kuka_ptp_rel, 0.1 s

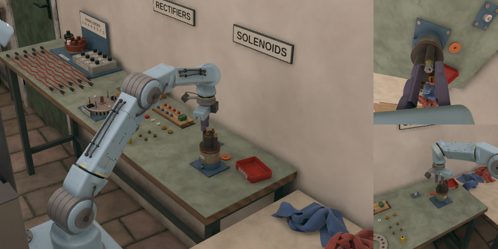R joints -9 42 4 66 -28 86 48, 666 123 164, 0 0 -100, 86 51 0, 22. Torso joints 488. Camera -399 -1164 1080, 53 70 -48, 79 -61 -1

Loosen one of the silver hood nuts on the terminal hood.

PTP_REL {A1 -1.17, A2 0.00, A3 -2.90, A4 0.05, A5 2.06, A6 -0.07, A7 10.36}
